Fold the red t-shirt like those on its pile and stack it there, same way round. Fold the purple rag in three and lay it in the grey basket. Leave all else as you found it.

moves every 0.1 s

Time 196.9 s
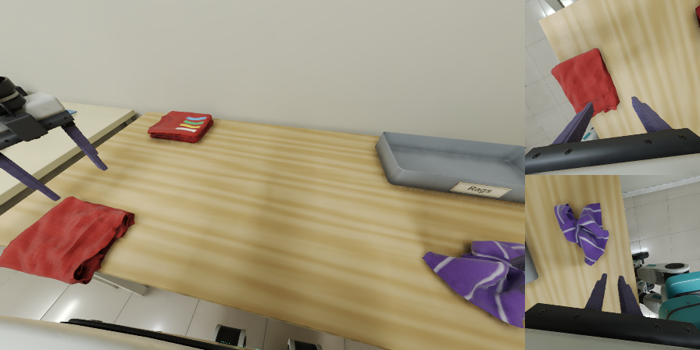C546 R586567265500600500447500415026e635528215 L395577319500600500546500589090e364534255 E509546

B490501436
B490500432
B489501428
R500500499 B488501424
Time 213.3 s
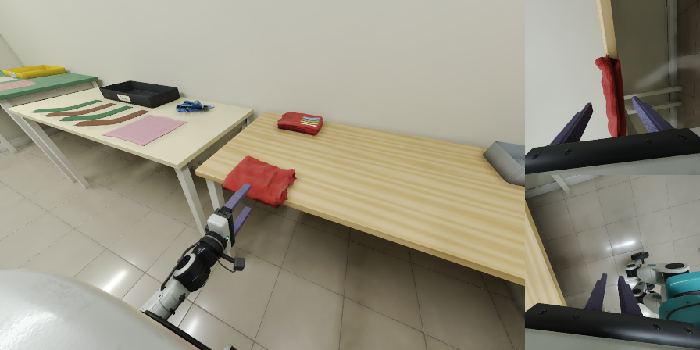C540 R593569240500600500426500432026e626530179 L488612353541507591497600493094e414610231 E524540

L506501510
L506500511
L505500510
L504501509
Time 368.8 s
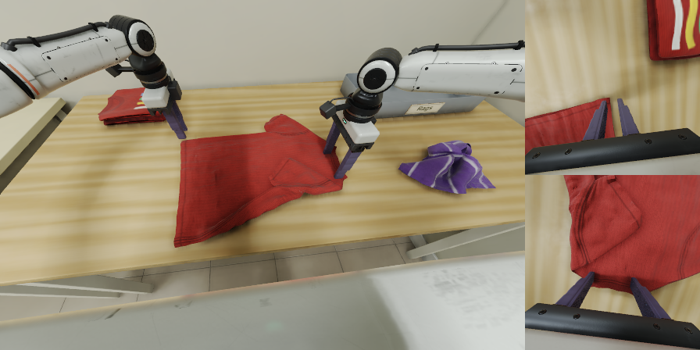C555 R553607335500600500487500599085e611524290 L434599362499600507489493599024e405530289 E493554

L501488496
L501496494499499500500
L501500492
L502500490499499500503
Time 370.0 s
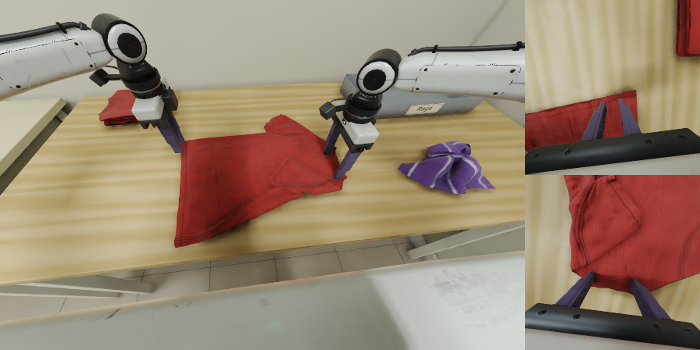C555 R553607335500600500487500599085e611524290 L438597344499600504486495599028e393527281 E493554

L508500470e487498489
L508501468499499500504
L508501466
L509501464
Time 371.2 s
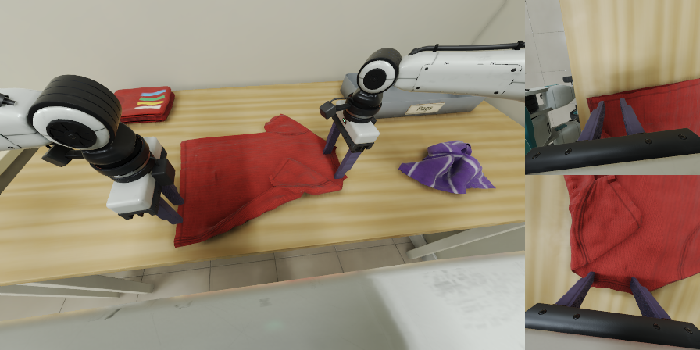C555 R553607335500600500487500599085e611524290 L451598290500600502482498598035e379526267 E493554

L508501471
L503500490
hold
hold
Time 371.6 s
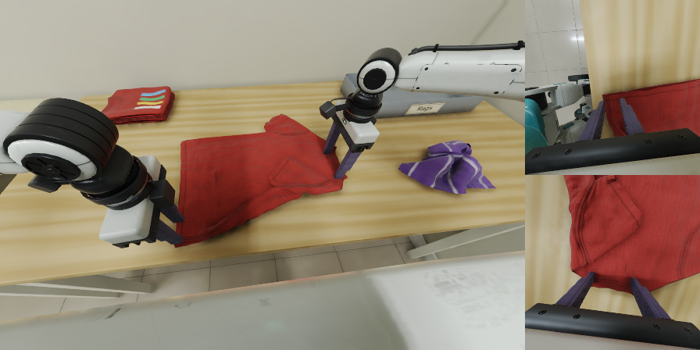C555 R553607335500600500487500599085e611524290 L453599282500600501482499598035e379526267 E493554

hold
hold
hold
L501501501
hold
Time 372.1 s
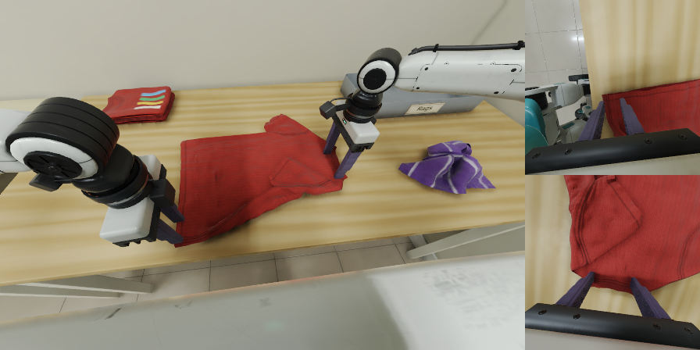C555 R553607335500600500487500599085e611524290 L453599282500600500482500598035e379527267 E493554

L500500501
hold
L500501500
L501508500
L501516500
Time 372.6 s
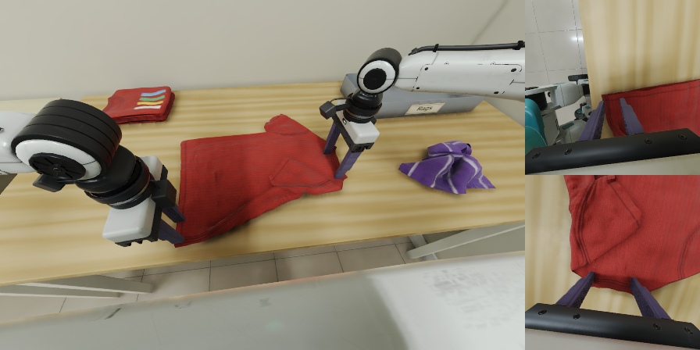C555 R553607335500600500487500599085e611524290 L453600282500600500482500598035e379527268 E493554

L501517501
L501513501e501503502
L501509500
L500506500
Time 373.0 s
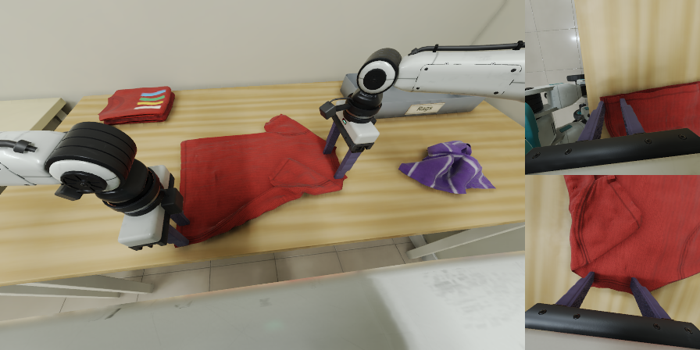C555 R553607335500600500487500599085e611524290 L453606282500600500482500598035e380530269 E493554

L500504500
L500503501
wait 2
L500502500500500500495
hold
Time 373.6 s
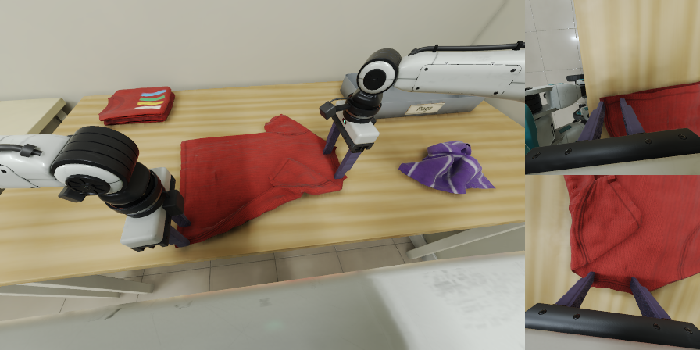C555 R553607335500600500487500599085e611524290 L453607282500600500482500598035e380530269 E493554

hold
hold
L500502500499500500495
hold
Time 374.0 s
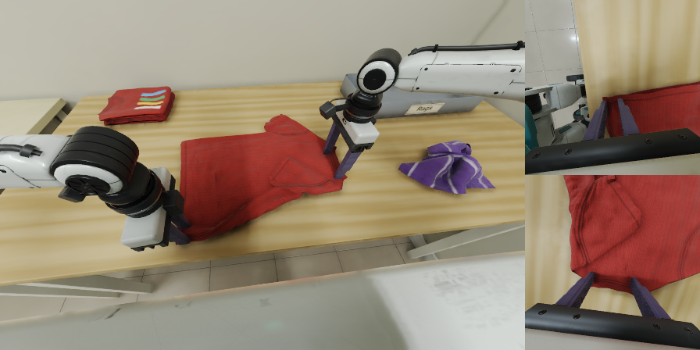C555 R553607335500600500487500599085e611524290 L453607283500600500482500598026e380530269 E493554

hold
hold
L500502500500500500495
hold
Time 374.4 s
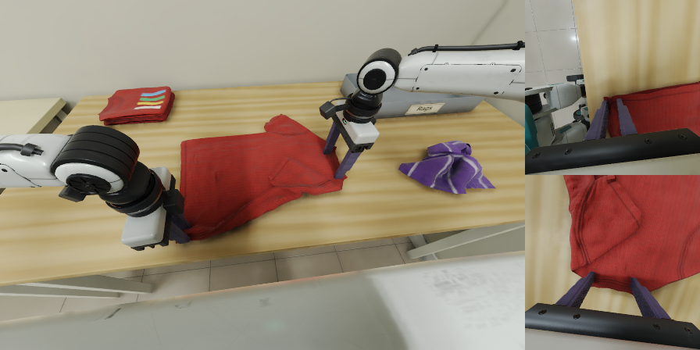C555 R553607335500600500487500599085e611524290 L453607283500600500482500598021e380530269 E493554

hold
hold
L500502499500500500496
hold
hold
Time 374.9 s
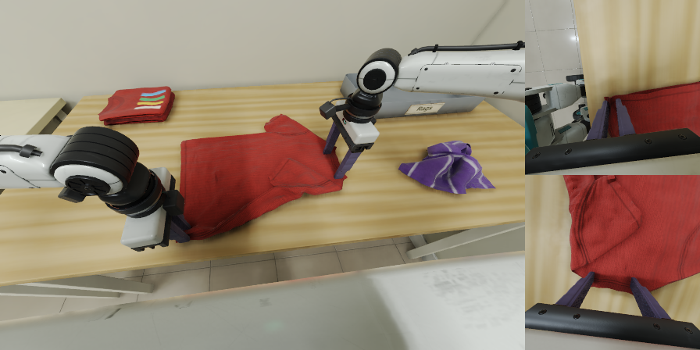C555 R553607335500600500487500599085e611524290 L453607283500600501482499598017e380530269 E493554

hold
L500502500499500500495
hold
hold
hold
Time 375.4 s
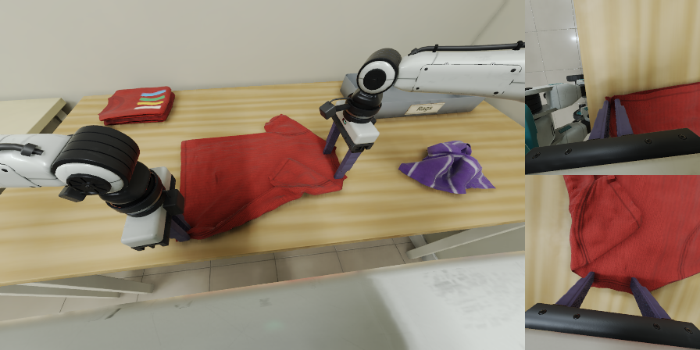C555 R553607335500600500487500599085e611524290 L453607283500600500482500598013e380530269 E493554

L500502499500500500494
L500502499500500500494
hold
hold
L500501500
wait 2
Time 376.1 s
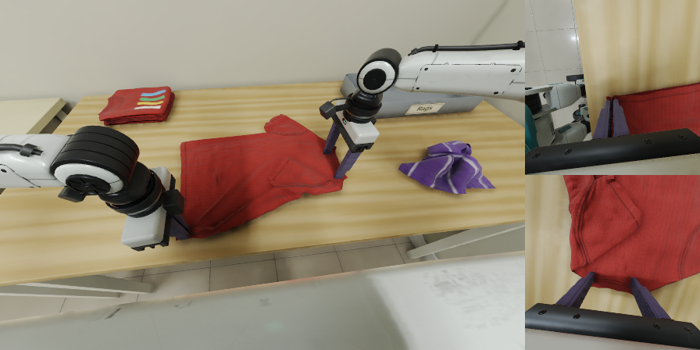C555 R553607335500600500487500599085e611524290 L453607283500600500482499598005e380530269 E493554

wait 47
L500498500
L499495500
L498495500500501500500
L497498500500502500500
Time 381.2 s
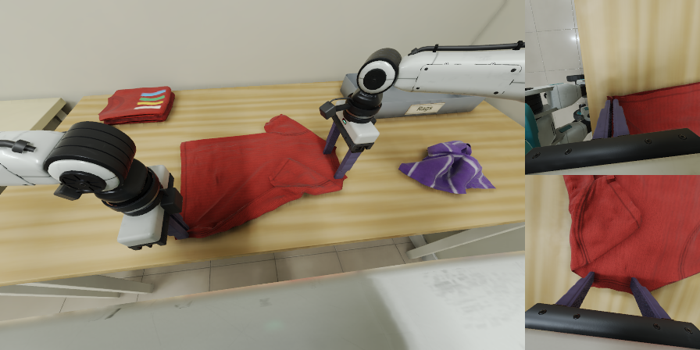C555 R553607335500600500487500599085e611524290 L453606283500600500482499598005e380530268 E493554

L496500501500502500500
L496500501499502500500
L495500501499502500500
L494500502500502500500
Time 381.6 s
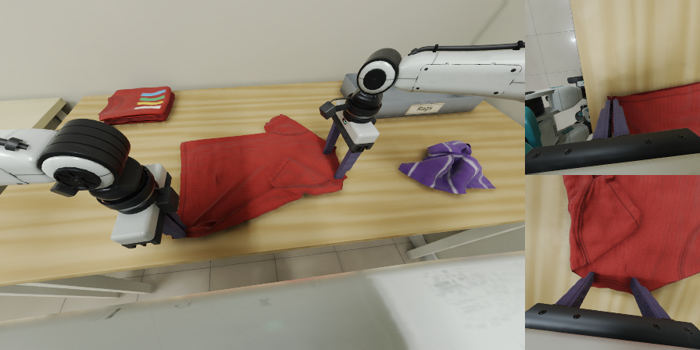C555 R553607335500600500487500599085e611524290 L451606283500600500485500599005e378530266 E493554

L492500502
L491500502500502500500
L491500501
L491500501500501500500
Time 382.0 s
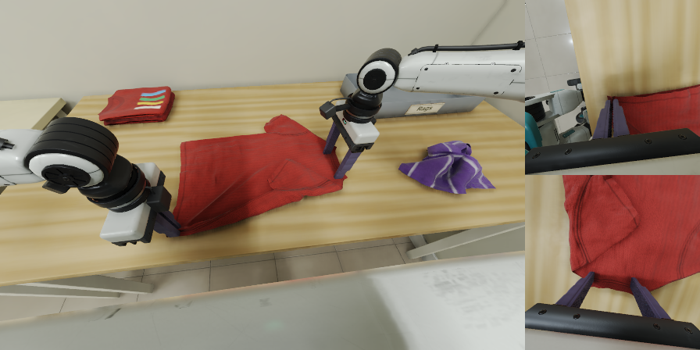C555 R553607335500600500487500599085e611524290 L447606284500600500488500599005e375530263 E493554

L494500501500501500500
hold
hold
hold
hold
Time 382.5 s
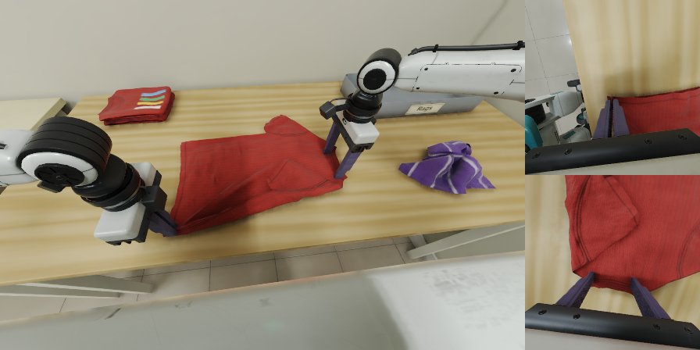C555 R553607335500600500487500599085e611524290 L446606284500600500489500599005e374530261 E493554

R502502497
R502502495
R502502495
R501501496
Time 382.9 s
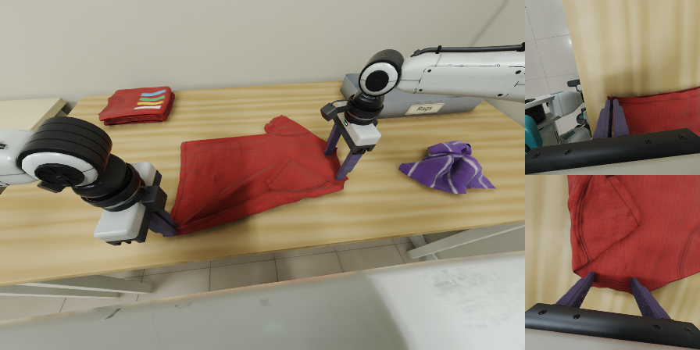C555 R553607334500600500487500599085e612524289 L446606284500600500489500599005e374530261 E493554

R500495497
R498489499
R496484500
R495484501500499500492
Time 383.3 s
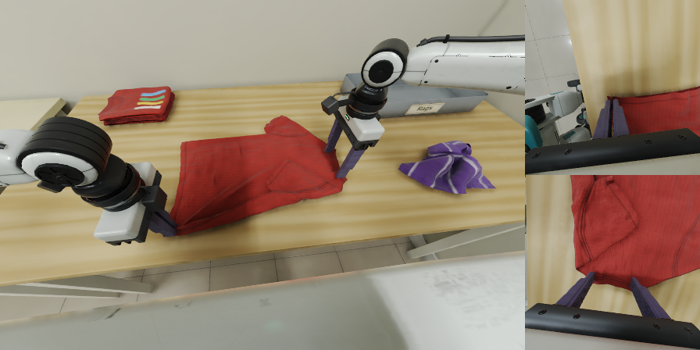C555 R552602333500600500487500599085e612522289 L446605284500600500489500599005e374530261 E493554

R493490501500493500500
R491497500500487500484
R488500499500484500500
R485500499500483500476
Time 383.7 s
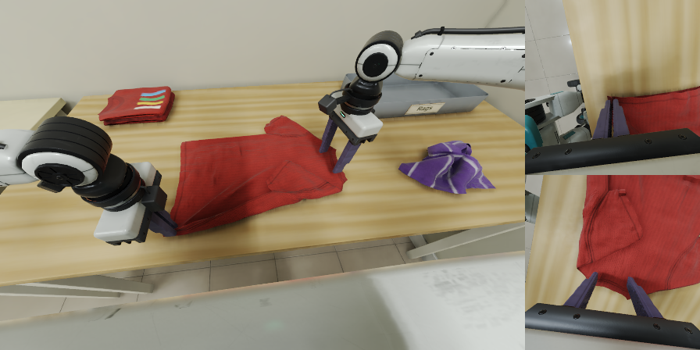C555 R547600333500600500468500595061e610522291 L446605284500600500489500599005e374530261 E493554

R482500499500483500500
R480501499500483500491e486496510
R477501499500483500500
R475500499500484500492
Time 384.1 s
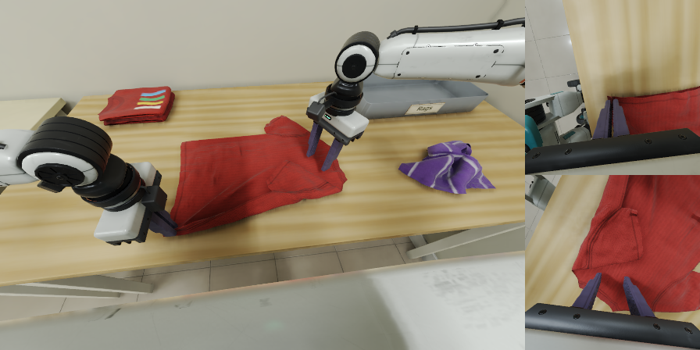C555 R538600333500600500444500583044e603521295 L446605284500600500489500599005e374530261 E493554

R472500499500484500500
R470500498500483500492
R468500498500483501500
R469500498500485501500
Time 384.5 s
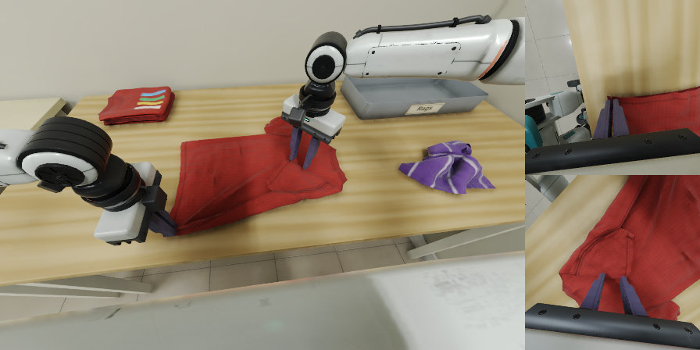C555 R525600332500600500425500567036e594521301 L446606284500600500489500599005e374530261 E493554

R480500499500491500500e484497507
hold
hold
R500500500
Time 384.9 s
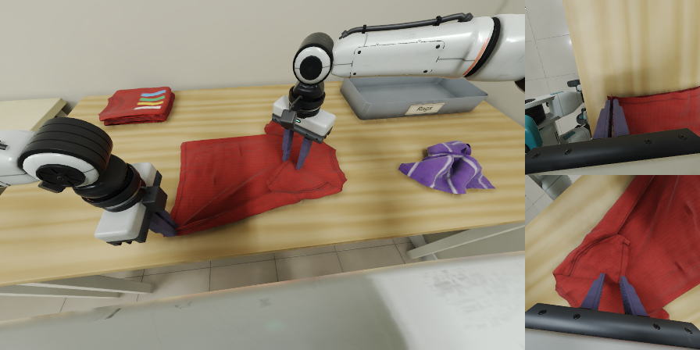C555 R521601332500600500422500563036e589520303 L446606284500600500489500599005e374530261 E493554

R499501500
R499506499
R498510498
R498511498
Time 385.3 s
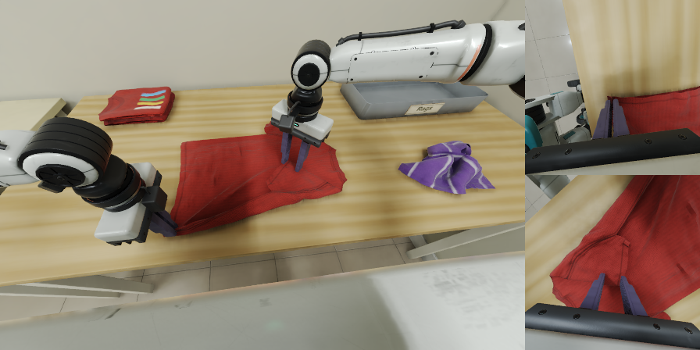C555 R520603331500600500422500563036e589522304 L446606284500600500489500599005e374530261 E493554

R498509499
R499507500
R500506500
R500505500
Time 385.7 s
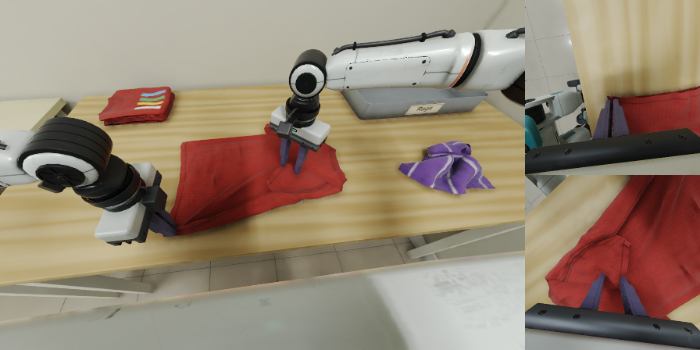C555 R520606331500600500422500563036e588523304 L446606284500600500489500599005e374530261 E493554

R500503500
hold
R500502500500500500495
hold
R501501500500500500495
hold
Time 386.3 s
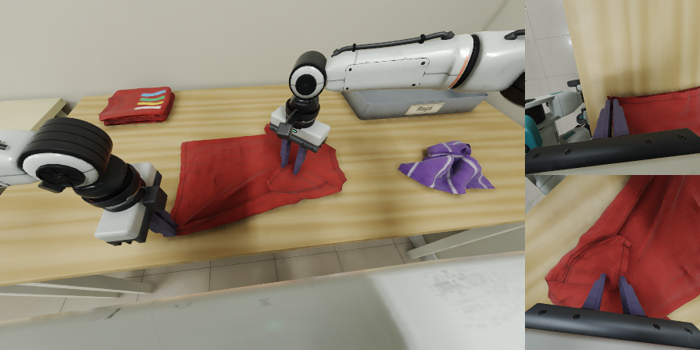C555 R520607331500600500422500563031e589524304 L446606284500600500489500599005e374530261 E493554

R500502500
hold
hold
R501501500500500500494
hold
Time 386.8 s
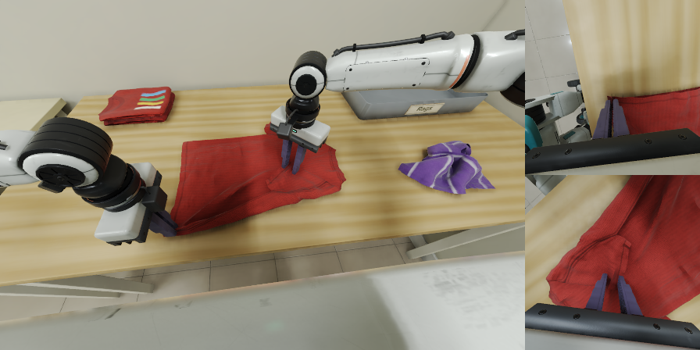C555 R520607331500600500422500563025e589524304 L446606284500600500489500599005e374530261 E493554

hold
R500502500500500500496
hold
hold
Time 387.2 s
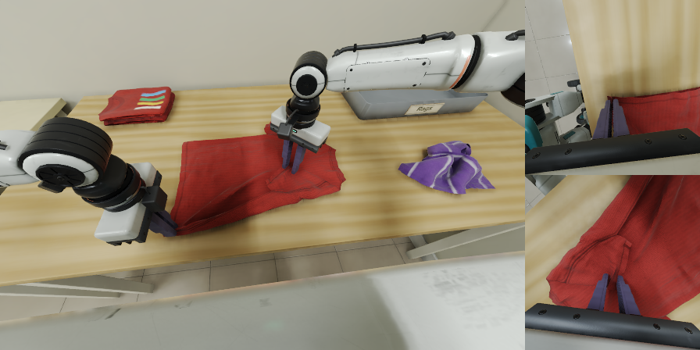C555 R520607331500600500422500563021e589524304 L446606284500600500489500599005e374530261 E493554

R501501500500500500495
hold
R500502500
R500502500499500500496
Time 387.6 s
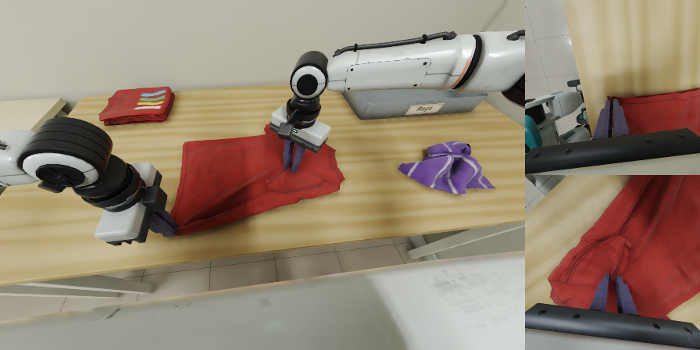C555 R520607331500600501422499563017e589524304 L446606284500600500489500599005e374530261 E493554

hold
hold
hold
R501501500500500499494
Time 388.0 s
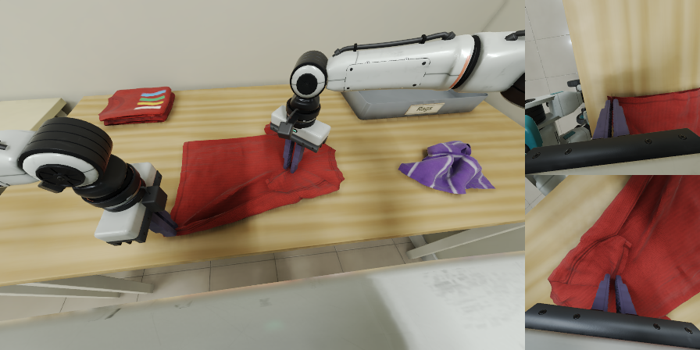C555 R520607331499600500422500563013e589524304 L446606284500600500489500599005e374530261 E493554

R501501500500500499494
hold
hold
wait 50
R501496500 L500495501
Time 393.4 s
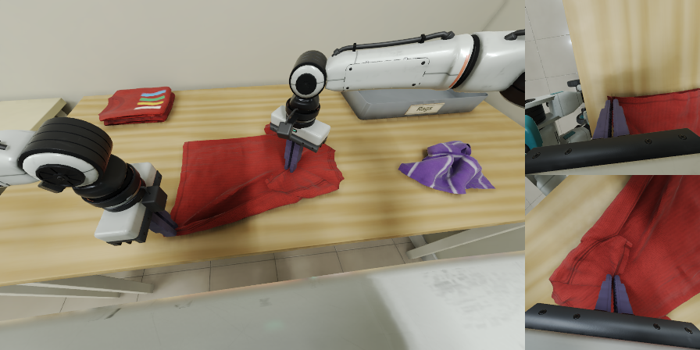C555 R520606331500600500422500563006e589524304 L446606284500600500489500599005e374530261 E493554

R501490500 L500490501
R501488501 L500489502
R502489501 L500491503
R502491501 L499492504
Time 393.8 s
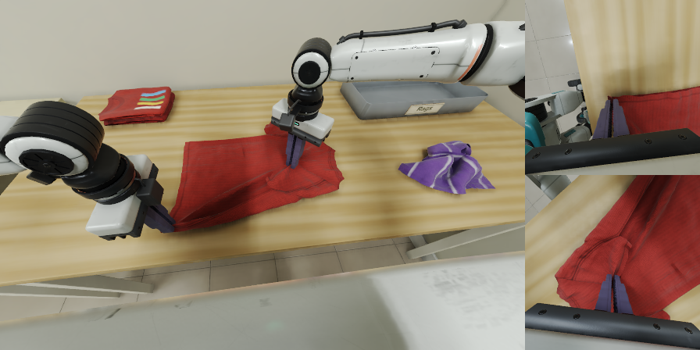C555 R521602331500600500422500563006e589522304 L446601285500600500489500599005e374528261 E493554

R502494501 L499493504
R504496503500502500500 L499494506
R506497505500504500500 L499495508
R507498506500505500500 L499496511
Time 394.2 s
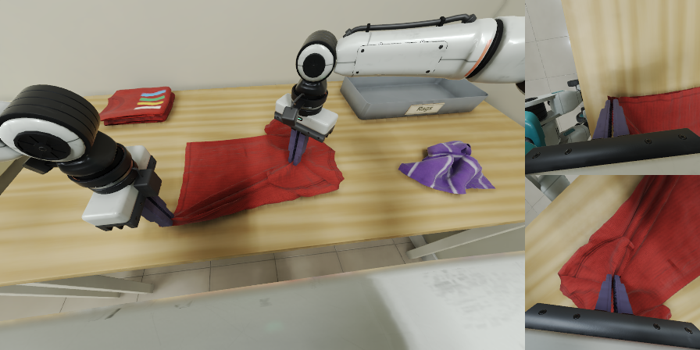C555 R523600333500600500425500566006e590521303 L445599288500600500489500599005e375527261 E493554

R508499506500506500500e504495497 L499496513
R508500507500506500500e504496497 L498497514
R508500507500505500500 L498498513
R507500506500504500500 L498500511e504497504
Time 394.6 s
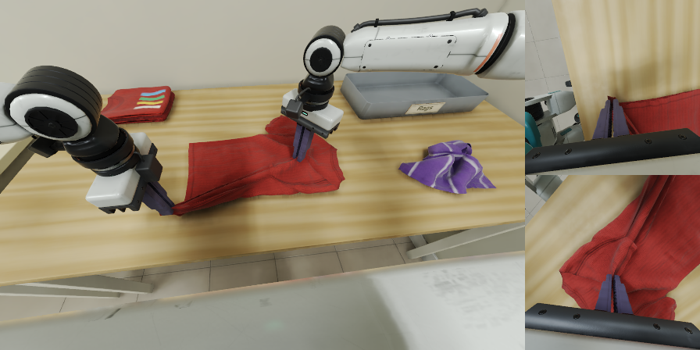C555 R526599336500600500430500572006e592520302 L445597294500600500489500599005e376527263 E493554

R505501505500503499500 L499502510
R504503504501503499500 L499505510
R504505504501503500500 L498507509
R504506504500503500500 L499508508
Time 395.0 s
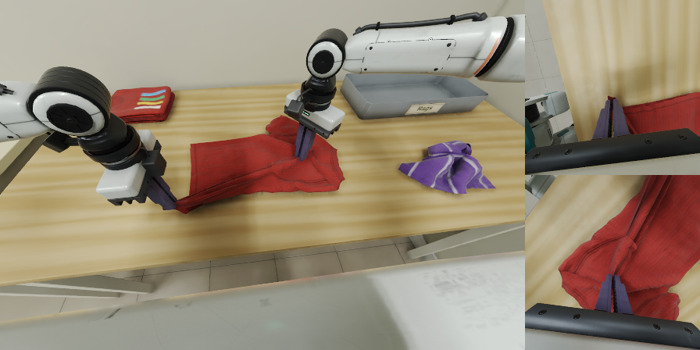C555 R528601337500600500434500575006e593521302 L444599298500600500489500599005e377527264 E493554

R504506504500503500500 L499509508
R502507503500503500500 L499511508
R502507502 L499512507
R501505501500501500500 L499508505
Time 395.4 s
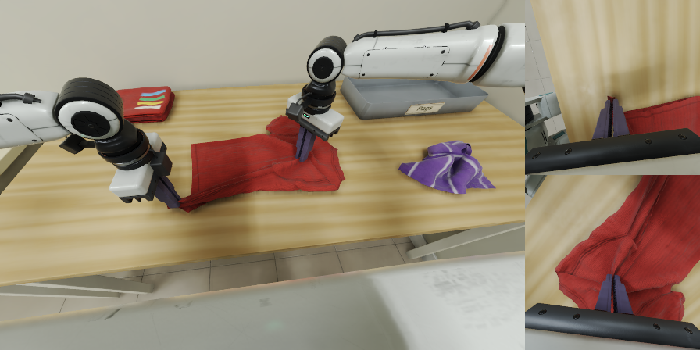C555 R529604339500600500436500577006e593522302 L444604301500600500489500599005e378529266 E493554

hold
hold
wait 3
L500499499
hold
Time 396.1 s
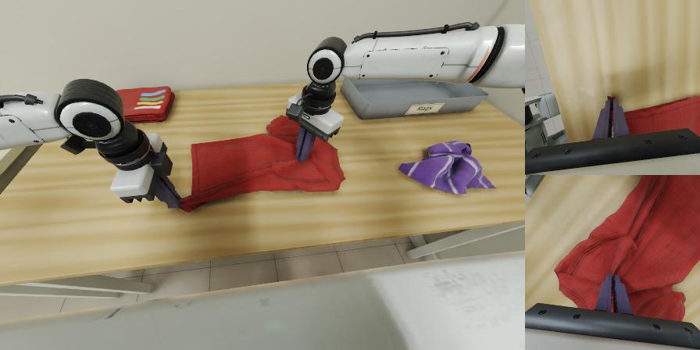C555 R529604339500600500437500577006e593523302 L444604301500600500489500599005e378529266 E493554

L499500499
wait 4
L500500500
hold
hold
R501500501500500500529
hold
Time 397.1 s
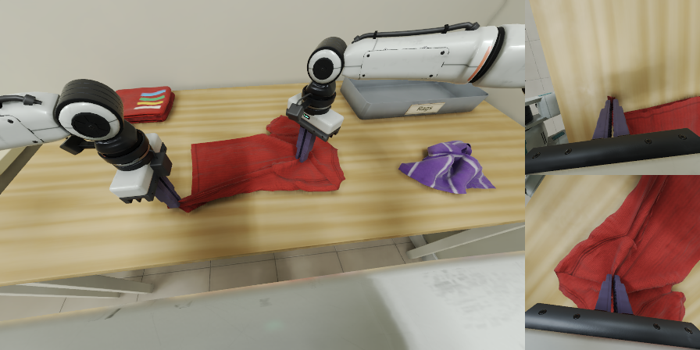C555 R529604339500600500436500577006e593523302 L444604301500600500489500599005e378530266 E493554

R500500500
hold
hold
hold
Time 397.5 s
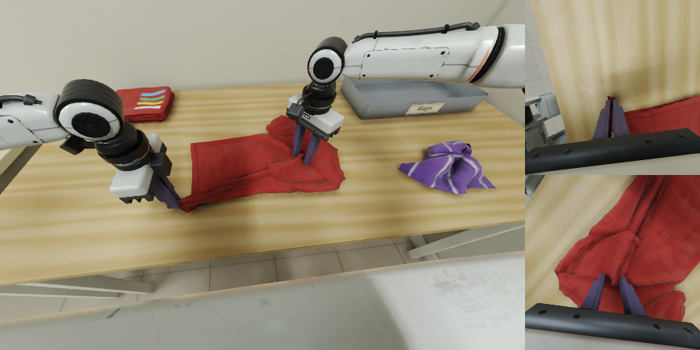C555 R529604339500600500437500577035e593523302 L444604301500600500489500599005e378530266 E493554

R500497500
R500487501
R501480501
R501481500
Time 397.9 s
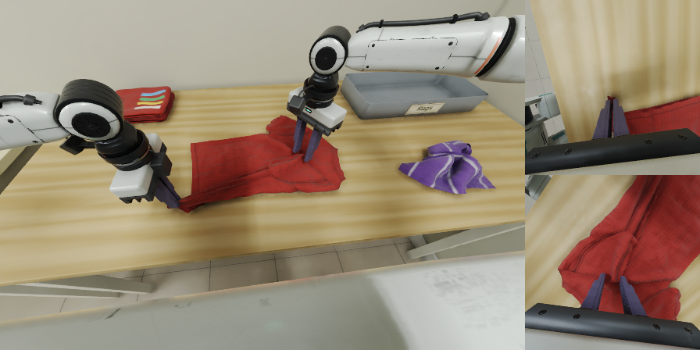C555 R529600339499600500436500577035e594521301 L444604301500600500489500599005e378529266 E493554

R503488500500502499509
R507495500500509500500
R512500498500516500520
R519503497500518500500e515497491
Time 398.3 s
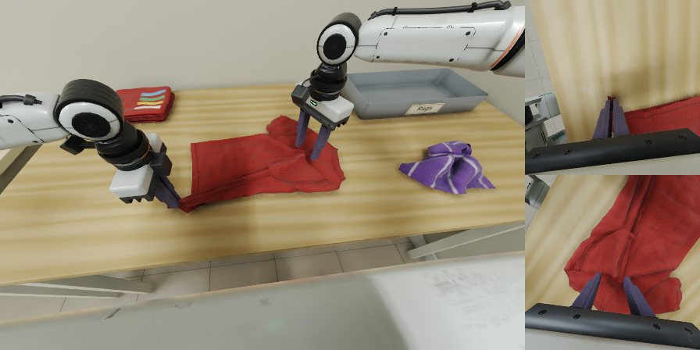C555 R532596339500600500447500585055e596520300 L444604301500600500489500599005e378529266 E493554

R525504496500518500510
R529505495500518500500
R530506495499517500510
R528507495499517500500
